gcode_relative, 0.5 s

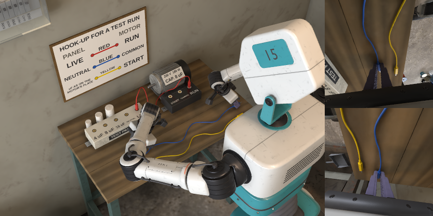R 480 -306 16, -5 -50 -86, 99 -10 0, 11. L 520 249 16, 2 39 -92, -100 5 0, 11. Camera -443 808 1545, 54 -40 -74, -62 -79 -2

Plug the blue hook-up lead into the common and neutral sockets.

T1 G91 G1 X13.2 Y11.0 Z45.9 A6.6 B-3.1 C-3.0 S0.2
T2 G91 G1 X12.8 Y-8.1 Z46.3 A-7.2 B-2.4 C3.2 S0.0
